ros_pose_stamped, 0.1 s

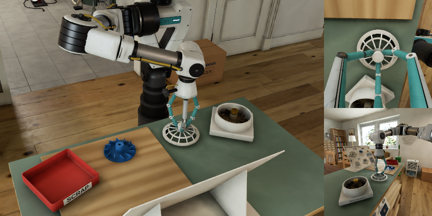R 426 -78 44, 1 0 -100, -91 41 -1, 26, tips 0 -19 199, 16 10 199, -16 10 199. Camera 1292 -591 826, -73 36 -58, 40 91 6
pose: {position: {x: 0.4262, y: -0.0778, z: 0.0436}, orientation: {x: -0.543, y: 0.840, z: -0.001, w: 0.003}}
gripper: {position: 0.0256}
thumb: {thumb_x: 0.0000, thumb_y: -0.0193, thumb_z: 0.1988}
index: {index_x: 0.0164, index_y: 0.0098, index_z: 0.1989}
middle: {middle_x: -0.0165, middle_y: 0.0100, middle_z: 0.1990}

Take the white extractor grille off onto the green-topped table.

pose: {position: {x: 0.4264, y: -0.0780, z: 0.0426}, orientation: {x: -0.543, y: 0.840, z: -0.001, w: 0.004}}
gripper: {position: 0.0347}
thumb: {thumb_x: 0.0000, thumb_y: -0.0243, thumb_z: 0.1988}
index: {index_x: 0.0225, index_y: 0.0130, index_z: 0.1989}
middle: {middle_x: -0.0226, middle_y: 0.0132, middle_z: 0.1990}
